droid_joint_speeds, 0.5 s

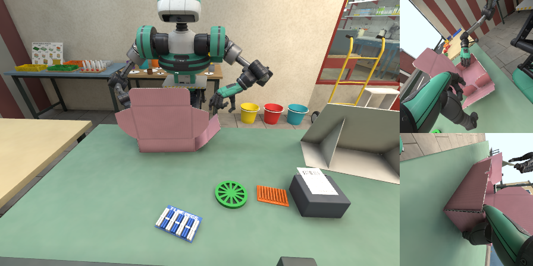R joints 20 43 -31 110 57 -49 -72, 501 -133 800, 61 -3 -80, 0 100 -4, 4, tips 10 42 124, 21 60 124, 4 61 124, -12 62 121, -27 64 109. L joints 35 56 -18 102 102 -85 -56, 450 232 950, 1 -15 -99, -11 98 -15, 52, tips 16 -4 120, 16 -94 123, 5 -48 99, -10 -38 84, -20 -36 69. Torso joints 250. Base. Camera 1207 198 1297, -84 -7 -53, -8 100 1

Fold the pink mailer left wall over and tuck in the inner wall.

[0.00, 0.00, 0.00, 0.00, 0.00, 0.00, 0.00, 1.00, 0.000, 0.000, 0.000, 0.000, 0.000, 0.000, 0.000, 0.000, 0.000, 0.000, 0.000, 0.000, 0.000, 0.000, 0.000, 0.00, 0.00, 0.00, 0.00, 0.00, 0.00, 0.00, 0.00, 0.000, 0.018, -0.001, 0.006, -0.010, -0.002, 0.001, -0.075, 0.016, -0.001, -0.112, 0.031, -0.014, -0.124, 0.035, 0.000, 0.000, 0.000, 0.000]
